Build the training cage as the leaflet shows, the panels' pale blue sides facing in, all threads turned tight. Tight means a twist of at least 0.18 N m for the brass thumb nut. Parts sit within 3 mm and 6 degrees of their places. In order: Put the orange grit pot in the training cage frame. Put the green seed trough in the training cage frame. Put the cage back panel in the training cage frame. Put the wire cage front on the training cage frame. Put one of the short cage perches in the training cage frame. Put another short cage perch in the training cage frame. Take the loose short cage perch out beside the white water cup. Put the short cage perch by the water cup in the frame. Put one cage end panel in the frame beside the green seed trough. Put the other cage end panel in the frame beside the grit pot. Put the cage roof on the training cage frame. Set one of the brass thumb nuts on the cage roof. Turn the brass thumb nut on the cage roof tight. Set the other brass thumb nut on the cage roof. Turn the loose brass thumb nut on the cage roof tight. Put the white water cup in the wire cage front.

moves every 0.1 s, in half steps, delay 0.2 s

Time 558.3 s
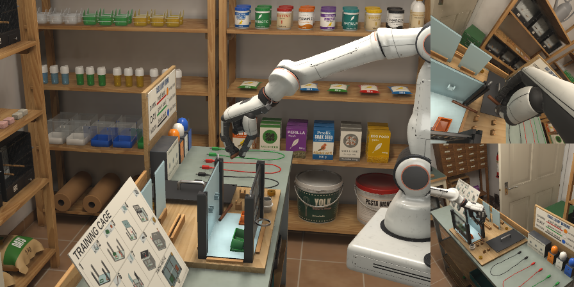C519 R516662716499599514411493545003t522554675i532579677m510578677r485561579l469560572e641569663

R488486439499542497500
R485488425497552497500
R481488413497560497500
R481490408496562494500
R482492409496560494500
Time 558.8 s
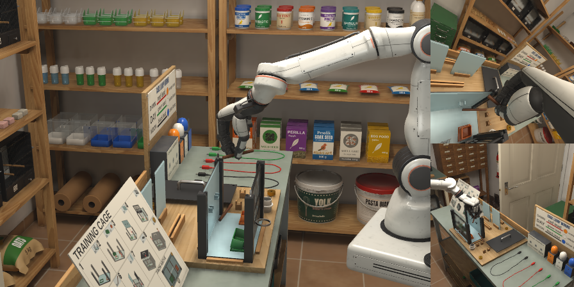C519 R513658698505599511438494578003t522554675i532579677m510578677r485561579l469560572e636569664

R482492409493560495500
R484496410493562495500
R485504412493560495500
R486514421493554497500
R492526445493538497500
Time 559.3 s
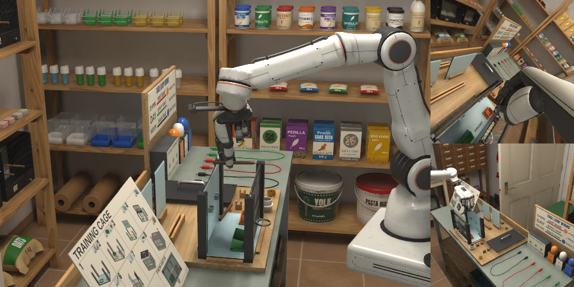C519 R508655673511599504492497600003t522554675i532579677m510578677r485561579l469560572e611573660

R497532469495522496500
R501524487
R503514499
hold
hold
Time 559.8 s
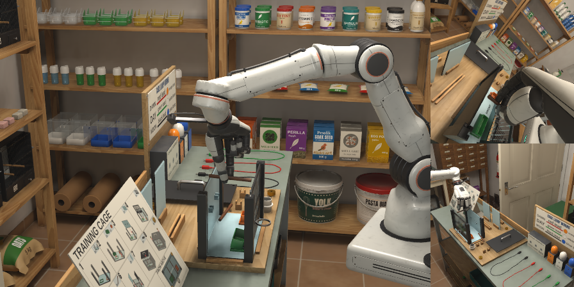C519 R506661662513599499517499598003t522554675i532579677m510578677r485561579l469560572e596579654

R503498499497500501500t503535484i498483493
hold
R504498501500500500500
R504500501
R502502501500496496500
